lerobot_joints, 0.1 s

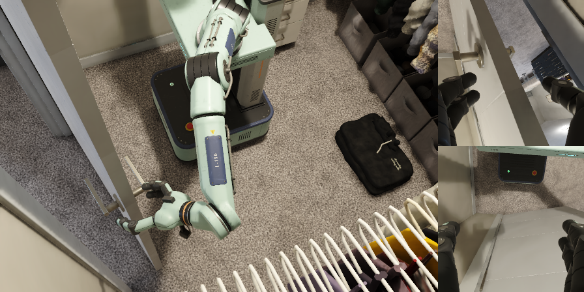R joints -35 6 3 100 -49 105 -83, 401 -95 1221, 0 0 -100, 0 100 0, 152, tips 0 -92 177, 15 90 178, -15 90 178. L joints 42 41 -42 57 28 124 83, 530 701 1048, 63 -54 -55, 77 55 33, 101, tips 0 60 177, 15 -63 178, -15 -63 178. Torso joints 485. Camera 507 1096 2197, -20 -38 -90, -92 38 5
{"right_j1.pos": -34.7, "right_j2.pos": 5.7, "right_j3.pos": 3.0, "right_j4.pos": 100.0, "right_j5.pos": -49.3, "right_j6.pos": 105.4, "right_j7.pos": -82.8, "right_grip.pos": 100, "right_thumb_x.pos": 0.0, "right_thumb_y.pos": -91.8, "right_thumb_z.pos": 176.7, "right_index_x.pos": 15.2, "right_index_y.pos": 90.1, "right_index_z.pos": 178.2, "right_middle_x.pos": -15.2, "right_middle_y.pos": 90.1, "right_middle_z.pos": 178.2, "left_j1.pos": 42.1, "left_j2.pos": 41.3, "left_j3.pos": -42.4, "left_j4.pos": 56.8, "left_j5.pos": 27.6, "left_j6.pos": 123.7, "left_j7.pos": 82.7, "left_grip.pos": 66, "left_thumb_x.pos": 0.0, "left_thumb_y.pos": 60.5, "left_thumb_z.pos": 176.5, "left_index_x.pos": 15.2, "left_index_y.pos": -62.7, "left_index_z.pos": 178.0, "left_middle_x.pos": -15.2, "left_middle_y.pos": -62.7, "left_middle_z.pos": 178.0, "t1.pos": 485.1}

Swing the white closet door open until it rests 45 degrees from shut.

{"right_j1.pos": -34.7, "right_j2.pos": 5.7, "right_j3.pos": 3.0, "right_j4.pos": 100.0, "right_j5.pos": -49.3, "right_j6.pos": 105.3, "right_j7.pos": -82.8, "right_grip.pos": 100, "right_thumb_x.pos": 0.0, "right_thumb_y.pos": -91.7, "right_thumb_z.pos": 176.7, "right_index_x.pos": 15.2, "right_index_y.pos": 90.1, "right_index_z.pos": 178.2, "right_middle_x.pos": -15.2, "right_middle_y.pos": 90.1, "right_middle_z.pos": 178.2, "left_j1.pos": 37.2, "left_j2.pos": 38.1, "left_j3.pos": -43.8, "left_j4.pos": 64.7, "left_j5.pos": 28.7, "left_j6.pos": 118.8, "left_j7.pos": 83.1, "left_grip.pos": 56, "left_thumb_x.pos": 0.0, "left_thumb_y.pos": 55.5, "left_thumb_z.pos": 176.5, "left_index_x.pos": 15.2, "left_index_y.pos": -51.0, "left_index_z.pos": 178.0, "left_middle_x.pos": -15.2, "left_middle_y.pos": -51.0, "left_middle_z.pos": 178.0, "t1.pos": 485.1}
